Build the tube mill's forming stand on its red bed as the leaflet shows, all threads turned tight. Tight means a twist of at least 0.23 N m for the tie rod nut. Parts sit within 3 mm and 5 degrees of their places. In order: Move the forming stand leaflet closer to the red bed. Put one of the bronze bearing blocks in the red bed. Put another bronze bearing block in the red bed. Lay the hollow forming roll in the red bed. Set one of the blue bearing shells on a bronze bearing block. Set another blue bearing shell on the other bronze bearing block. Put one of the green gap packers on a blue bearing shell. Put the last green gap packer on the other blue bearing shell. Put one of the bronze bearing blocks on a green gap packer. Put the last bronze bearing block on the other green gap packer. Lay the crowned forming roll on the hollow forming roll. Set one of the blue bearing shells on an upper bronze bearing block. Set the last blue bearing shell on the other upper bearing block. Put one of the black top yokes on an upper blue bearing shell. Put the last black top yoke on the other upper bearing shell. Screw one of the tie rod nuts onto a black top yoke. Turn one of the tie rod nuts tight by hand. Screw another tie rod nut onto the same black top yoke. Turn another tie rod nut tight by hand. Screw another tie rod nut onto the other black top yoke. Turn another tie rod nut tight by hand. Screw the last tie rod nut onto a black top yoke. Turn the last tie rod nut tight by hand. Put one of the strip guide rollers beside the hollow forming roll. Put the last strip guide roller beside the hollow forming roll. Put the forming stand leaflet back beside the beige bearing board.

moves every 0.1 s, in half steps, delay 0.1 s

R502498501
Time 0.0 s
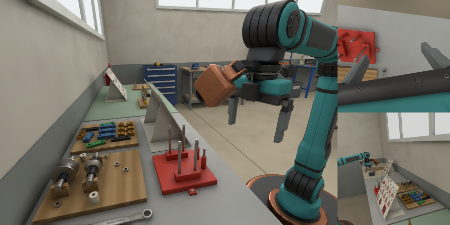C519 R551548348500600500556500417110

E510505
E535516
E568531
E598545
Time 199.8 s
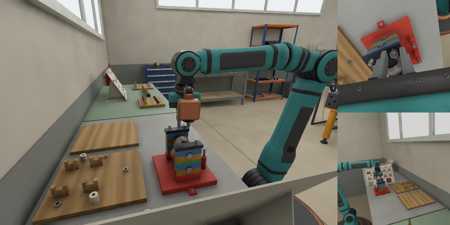C519 R513570403500600500599500517025

R502498501500366500500
R502498501501368498500
R501498501501400499500
R503498501500444500500
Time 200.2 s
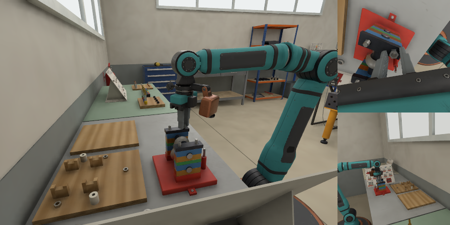C519 R513570403500600500554500584025

R502498499
hold
hold
R501498502500500500475
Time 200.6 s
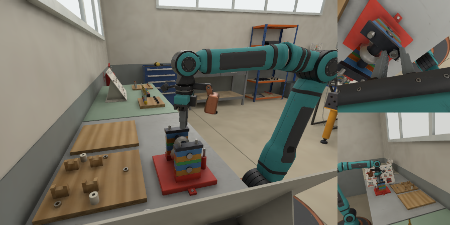C519 R513570403500600500532500595025

hold
hold
hold
R502498499500502500500
R502498499500534500500
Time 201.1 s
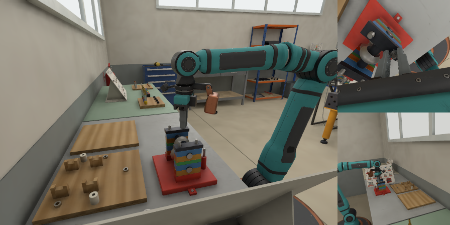C519 R513570403500600500532500595016

R502498499500578500500
R502498499500614500500
R503498501500630500500
R503498500498634501500
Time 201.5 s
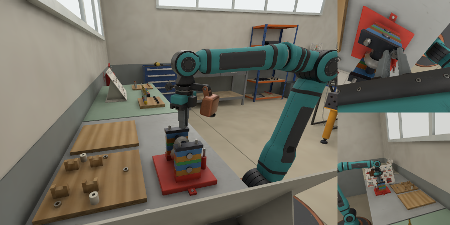C519 R513570403500600500565500576016

R503498500499634502500
R501498498499634502500
R500498500500634500500
R500498500500634502500
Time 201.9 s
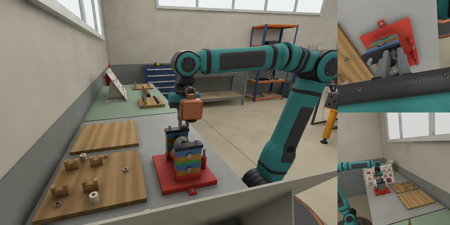C519 R513570403500600500600500503016

R500498500500634502500
R500498500499634503500
R500498500499634503500
R500498500500634503500
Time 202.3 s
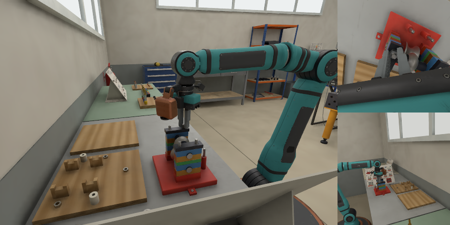C519 R514570403501600500570500428016

R500498500501634503500
R500498500499634502500
R498498500500634502500
R498498500500634502500
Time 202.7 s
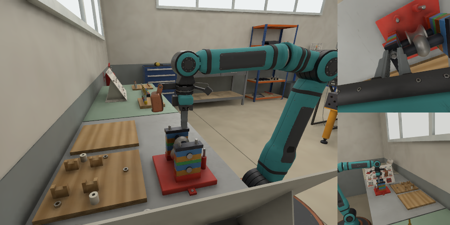C519 R514570403500600500494500400016

R498498501501634502500
R498498501501634502500
R498498501500634500500
R499498502500634500500
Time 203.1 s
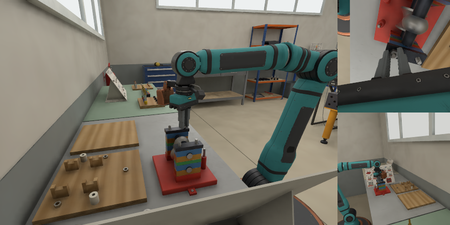C519 R513570403500600500422500437016

R499498502500634500500
R499498502500634500500
R500498502500634500500
R500498502500634500500
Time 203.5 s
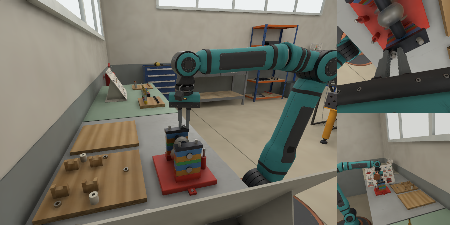C519 R513570403500600500401500515016

R501498502500610500500
R501498502500566500500
hold
hold
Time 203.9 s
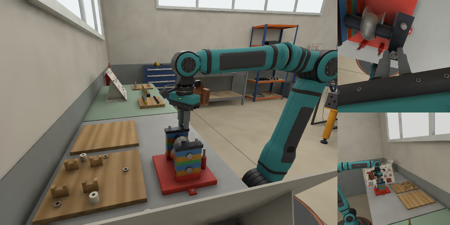C519 R513570403500600500433500574016

hold
hold
R502498501500500500510
R502498501500500500509
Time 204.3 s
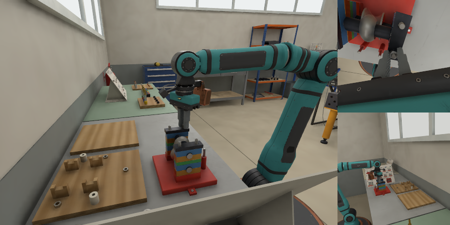C519 R513570403500600500434500576018

hold
hold
R502498501500474500500
R502498501500430500500
R501498501500392500500
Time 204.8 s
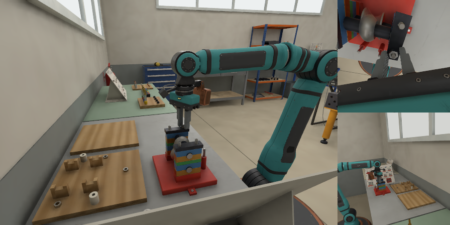C519 R513570403500600500432500573025

R503498500500372500500
R503498501501366502500
R502498499501366502500
R502498500500366500500
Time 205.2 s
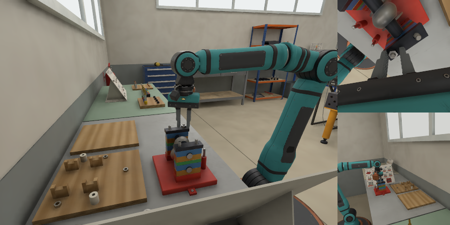C519 R513570403500600500401500510025

R502498500500366500500
R502498501500366500500
R503498502499366502500
R503498500500366500500
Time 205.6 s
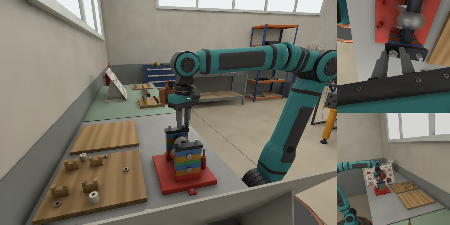C519 R513570403500600500426500433025

R503498500501366502500
R502498499500366500500
R502498502500366500500
R502498502500366500500
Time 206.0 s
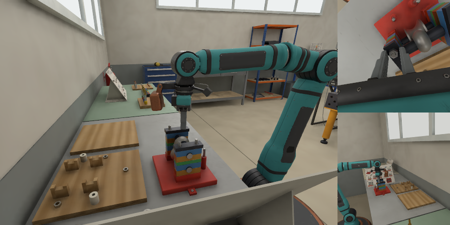C519 R513570403500600500499500400025

R502498500500366500500
R502498501498366499500
R502498501498366499500
R501498501500366500500
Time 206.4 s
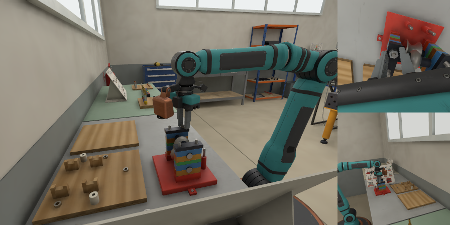C519 R513570403500600500573500432025

R503498501500366500500
R502498499500366500500
R502498500500366500500
R500498500500366500500
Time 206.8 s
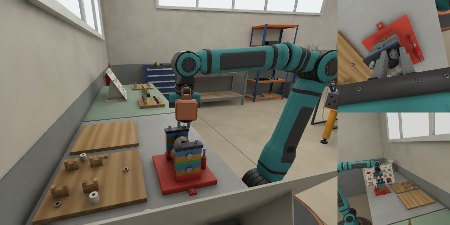C519 R513570403500600500600500508025

R502498501500366500500
R502498501501366498500
R502498501501384498500
R500498500502426499500
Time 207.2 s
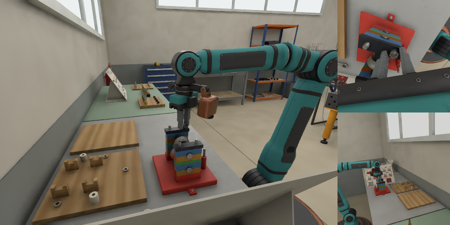C519 R513570403499600500561500579025

hold
R502498499500492500500
hold
hold
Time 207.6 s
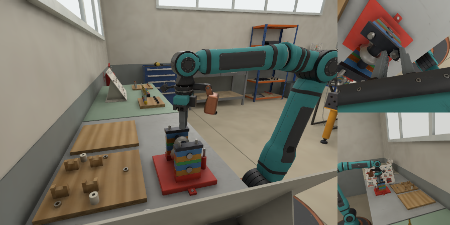C519 R513570403500600500532500595025

R503498501500500500475
hold
hold
hold
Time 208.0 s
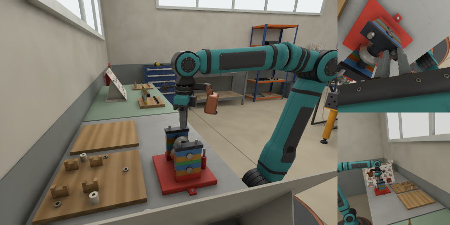C519 R513570403500600500532500595017

R502498499500518500500
R502498499500560500500
R502498499500602500500
R502498499500626500500
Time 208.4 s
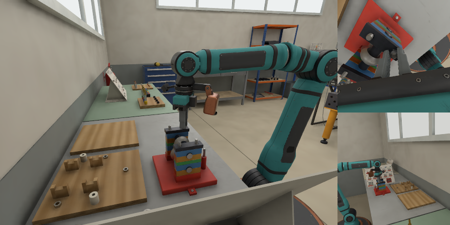C519 R513570403500600500544500590016

R503498500498632501500
R503498500499634501500
R501498498499634502500
R501498498499634502500
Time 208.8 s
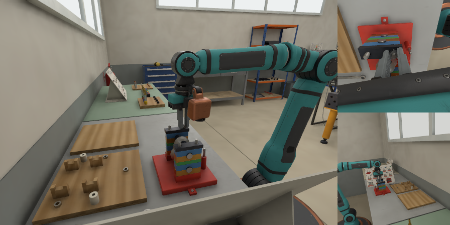C519 R513570403500600500595500532016

R500498500500634502500
R500498500500634502500
R500498500501634502500
R500498500501634502500
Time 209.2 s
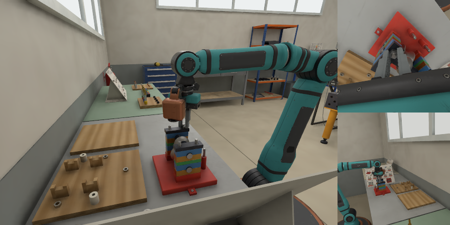C519 R513570403501600500587499451016

R500498500501634502500
R500498500502634501500
R500498500501634503500
R500498500501634502500
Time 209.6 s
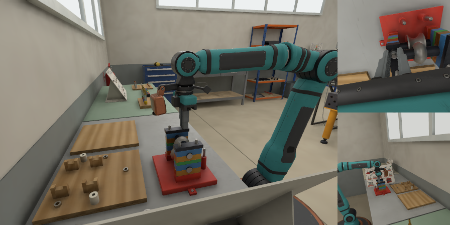C519 R514570403501600500523500403016

R498498500500634502500
R498498500500634502500
R498498501501634502500
R498498501501634502500
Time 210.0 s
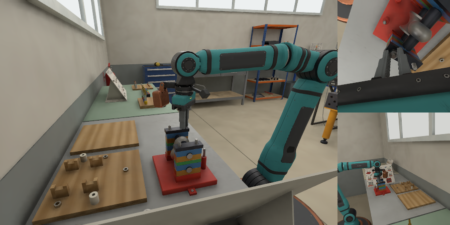C519 R514570403500600500444500417016

R499498501501634501500
R499498502500634500500
R499498502500634500500
R500498502500634500500
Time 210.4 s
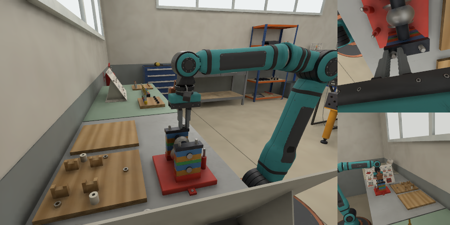C519 R513570403500600500401500486016

R500498502500634500500
R501498502500624500500
R501498502500584500500
hold
